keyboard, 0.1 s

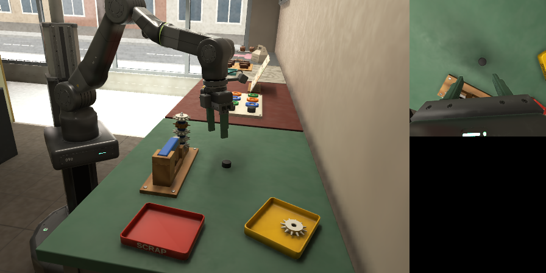R 52 316 807, 10 99 -4, 45 -8 -89, 67. Base. Camera 1277, 2 38 92, 100 -4 0

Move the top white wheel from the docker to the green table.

> a7 r7 w3 e4 l1
